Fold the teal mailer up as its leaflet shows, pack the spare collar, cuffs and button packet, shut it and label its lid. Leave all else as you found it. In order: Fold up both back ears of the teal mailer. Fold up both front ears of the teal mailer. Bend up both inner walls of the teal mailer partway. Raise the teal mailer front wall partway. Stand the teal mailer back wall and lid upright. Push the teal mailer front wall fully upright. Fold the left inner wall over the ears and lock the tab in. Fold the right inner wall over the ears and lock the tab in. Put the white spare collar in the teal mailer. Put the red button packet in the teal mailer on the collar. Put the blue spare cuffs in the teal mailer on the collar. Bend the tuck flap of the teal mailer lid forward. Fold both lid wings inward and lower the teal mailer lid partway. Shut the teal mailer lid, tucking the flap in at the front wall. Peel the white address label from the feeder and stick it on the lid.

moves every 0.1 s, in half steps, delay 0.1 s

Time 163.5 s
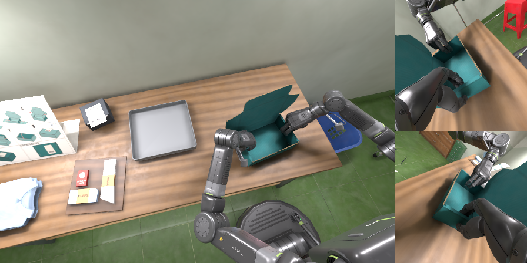C564 R601717353491600500405492471008t515541623i523563624m506565624r490543553l478542551e689689321 L547717331500600500409500458020t515468622i523432625m506433624r490460559l478460554e507690253

R500506496t500499500i500503501m500503500r500500501 L500486500t501505501r500502507l501500503
R500500496t500498500i500503500m500504500 L500484500t499507501l500500502
R500486496499500494500t500494500i500505500m500505500r500499502l500500501 L500474500t499507502i500498500m500498500r500499502l500500502
R497464495t500486501i500507500m500506501r500499506l501498504 L499460498r500498500l501501502
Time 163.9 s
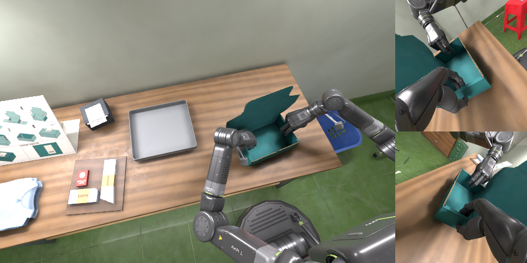C564 R601716352495600499405495471014t514539623i523567624m506569624r490542554l478542551e688688322 L547715332500600499409500458029t516474624i523430625m506430625r490461566l478460558e506689254

R496446497502500495500t500486501i500505501r500498509l500499503 L501446497l501500501
R498438497502500495500t501489501i500501501m500501501r500499506l501498505 L500442496t500501500l501500501
R505436497502502495500t501491501i500502501m500503501l500500503 L496438493500496500500t500505500i500495500m500495500
R514430497501508497500t500488501i500508500m500508501r500500502l500500503 L485434486501490497500t500510500i500491500m500491500
